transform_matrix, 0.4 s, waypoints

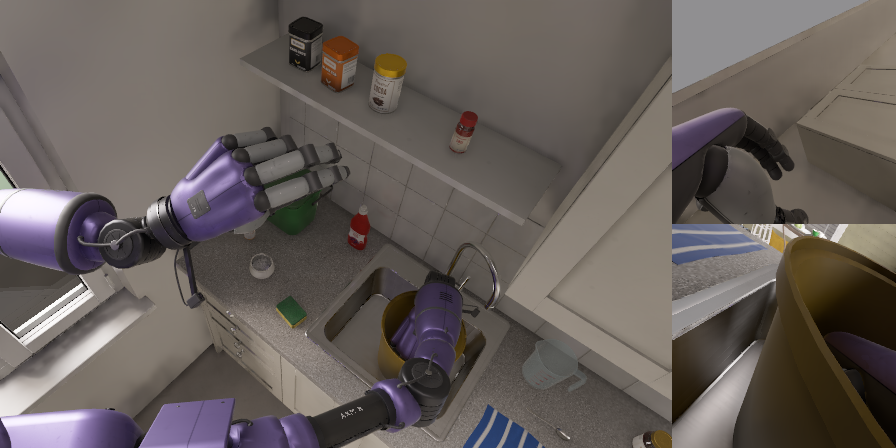R 427 -977 790, -3 -16 -99, -76 64 -8, 10, tips 26 59 218, 42 97 220, 11 94 219, -17 71 115, -37 68 104. L 420 -575 1757, 44 -89 -9, 39 28 -88, 66, tips 26 -36 218, 41 -128 220, 11 -128 219, -17 -70 115, -38 -68 104. Camera -101 -496 2292, 61 -14 -78, -11 -99 8
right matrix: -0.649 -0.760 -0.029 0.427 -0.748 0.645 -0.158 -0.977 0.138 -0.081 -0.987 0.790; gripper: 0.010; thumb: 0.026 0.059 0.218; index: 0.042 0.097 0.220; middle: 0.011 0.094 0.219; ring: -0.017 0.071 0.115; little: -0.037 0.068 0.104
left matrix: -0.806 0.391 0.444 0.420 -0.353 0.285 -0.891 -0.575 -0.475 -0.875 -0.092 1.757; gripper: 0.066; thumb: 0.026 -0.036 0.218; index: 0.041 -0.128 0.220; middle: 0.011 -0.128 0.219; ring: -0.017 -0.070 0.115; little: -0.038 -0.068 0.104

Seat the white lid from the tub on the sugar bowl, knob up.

right matrix: -0.649 -0.760 -0.034 0.426 -0.748 0.646 -0.156 -0.977 0.141 -0.076 -0.987 0.789; gripper: 0.000; thumb: 0.027 0.073 0.214; index: 0.040 0.088 0.217; middle: 0.011 0.092 0.218; ring: -0.017 0.071 0.107; little: -0.036 0.070 0.097
left matrix: -0.806 0.391 0.444 0.420 -0.353 0.284 -0.891 -0.575 -0.475 -0.875 -0.092 1.757; index: 0.042 -0.128 0.219; little: -0.037 -0.069 0.104
